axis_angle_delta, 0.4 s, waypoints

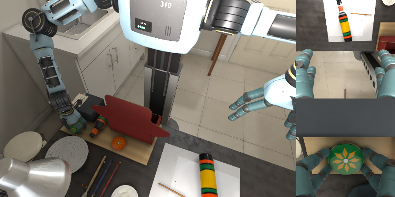R 396 -290 24, 0 0 -100, -1 100 0, 55, tips 19 -35 131, 19 36 131, -19 36 131, -19 -35 131. L 357 378 445, 0 0 -100, 0 -100 0, 112, tips 19 66 131, 19 -66 131, -19 -66 131, -19 66 131. Base. Camera 678 189 785, -61 -21 -76, -38 93 4

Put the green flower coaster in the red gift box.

right position: 0.2 0.0 4.3; rotation: 0.07 0.00 1.00 0.5; gripper: 4.0; thumb: 0.0 0.2 0.0; index: 0.0 -0.4 -0.1; middle: 0.0 -0.3 0.0; ring: 0.0 0.2 0.0
left position: 0.0 0.0 0.0; rotation: 0.45 -0.82 0.34 0.1
